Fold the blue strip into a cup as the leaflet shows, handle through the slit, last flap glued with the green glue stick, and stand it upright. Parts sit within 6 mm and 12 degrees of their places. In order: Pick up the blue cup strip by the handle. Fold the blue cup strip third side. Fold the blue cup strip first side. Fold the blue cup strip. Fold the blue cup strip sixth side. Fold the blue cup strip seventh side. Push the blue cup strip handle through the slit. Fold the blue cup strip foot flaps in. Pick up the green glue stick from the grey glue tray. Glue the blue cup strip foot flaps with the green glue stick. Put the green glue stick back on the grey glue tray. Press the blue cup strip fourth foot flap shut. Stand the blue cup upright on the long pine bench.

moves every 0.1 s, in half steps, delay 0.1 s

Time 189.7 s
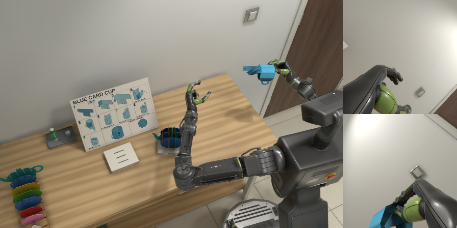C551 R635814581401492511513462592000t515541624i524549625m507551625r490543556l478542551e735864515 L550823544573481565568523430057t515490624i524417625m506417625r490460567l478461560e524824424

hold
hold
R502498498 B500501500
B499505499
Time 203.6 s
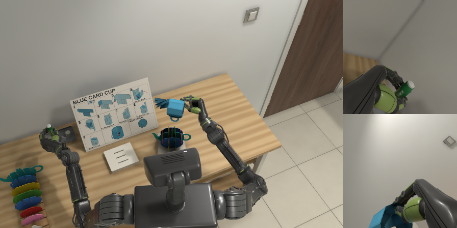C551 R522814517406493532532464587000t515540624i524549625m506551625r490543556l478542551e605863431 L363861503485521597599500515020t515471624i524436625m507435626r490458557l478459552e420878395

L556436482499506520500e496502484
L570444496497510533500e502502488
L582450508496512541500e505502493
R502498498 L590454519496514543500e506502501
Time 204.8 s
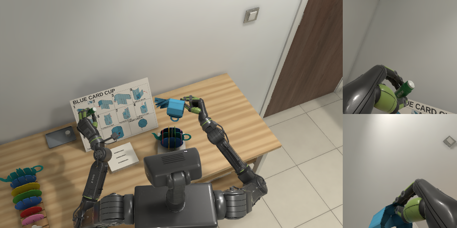C551 R523814518406493532532464587000t515540624i524549625m506551625r490543556l478542551e605863432 L418830510493522597568573488020t515471624i524436625m507435625r490458557l478459552e418876397

L598470524494516543500t501493498
L598470524494516545500
L598470524494516545500
L601472526494516545500e488464558
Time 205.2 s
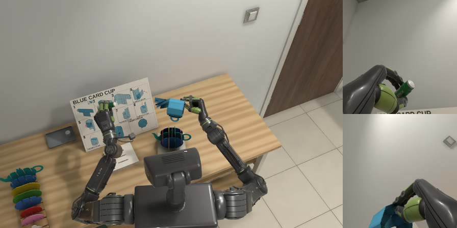C551 R523814518406493532532464587000t515540624i524549625m506551625r490543556l478542551e605863432 L439824515496525597538590479020t515471624i524436625m507435625r490458557l478459552e416872406

L598472524494514545500e487456561
L594474521492514546500
L585478514495512535500
L573486503497508519500
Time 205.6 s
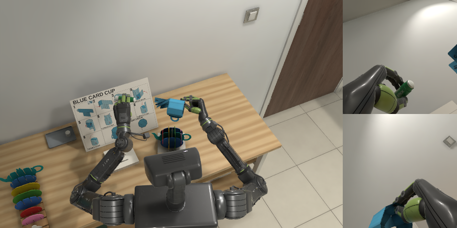C551 R523814518406493532532464587000t515540624i524549625m506551625r490543556l478542551e605863431 L461819521497528596502596472020t515471624i524436625m507435625r490458557l478459552e414863419

L566492494
L559494489e534506525
L541496490e525504517
L517496493500502500500
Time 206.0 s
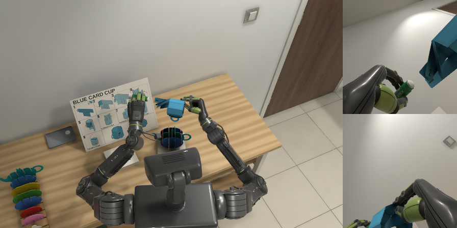C551 R523814518406493532532464587000t515540624i524549625m506551625r490543556l478542551e605863431 L476817521498529596493595471020t515471624i524436625m507435625r490458557l478459552e420863426

hold
hold
hold
hold
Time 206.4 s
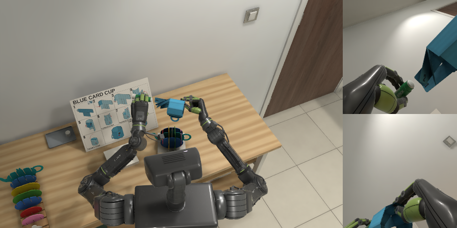C551 R523814517406493532532464587000t515540624i524549625m506551625r490543556l478542551e605863431 L478817520499529596493595471020t515471624i524436625m507435625r490458557l478459552e421863427

L498500498
hold
L498500498
hold
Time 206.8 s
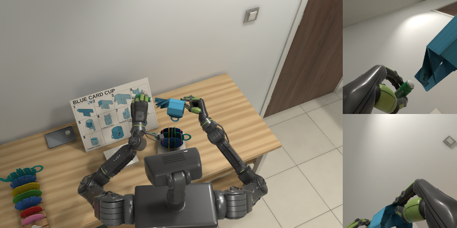C551 R523814518406493532532464587000t515540624i524549625m506551625r490543556l478542551e605863431 L478818520499529596493595471020t515471624i524436625m507435625r490458557l478459552e421863427

hold
hold
L518492495500498502500
L533490493501496504500
L539492490501498504500i500501500m499504498
